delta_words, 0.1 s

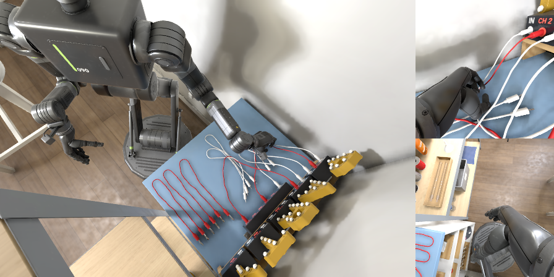R -443 819 238, 69 72 -12, -68 58 -46, 96, tips 15 -12 123, 21 106 124, 4 106 125, -13 107 122, -28 104 102. L 315 921 295, 40 89 -20, -72 17 -68, 4, tips 17 -34 106, 18 -61 108, 6 -44 74, -10 -41 66, -21 -39 59. Base. Camera 940, 3 94 35, 100 -3 0

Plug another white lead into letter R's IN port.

R away 1t500500500i500500500m500500500r500500500l500500500 L down 11 near 19 tipnear 2 cw 1 tipleft 2t500500500i499500500m500500500r500500500l500500500 B500500500
